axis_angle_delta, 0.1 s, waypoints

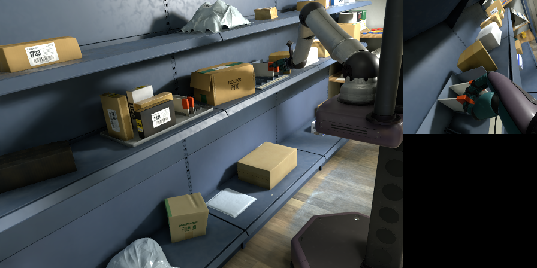R 694 -463 882, 95 11 -28, 9 -99 -6, 6, tips 14 36 124, 24 57 125, 6 57 125, -11 43 56, -22 42 51. Base. Camera -293 1108 1258, 67 -64 -39, -72 -69 -10

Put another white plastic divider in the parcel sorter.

position: 0.1 0.0 -0.3; rotation: 0.05 -0.96 0.27 0.1; gripper: 0.0; thumb: 0.3 2.2 -0.9; index: -0.3 -1.3 -0.5; middle: 0.0 -0.9 -0.4; ring: 0.1 -0.1 0.0; little: 0.1 -0.2 0.2
base: 0.0 0.1 0.0
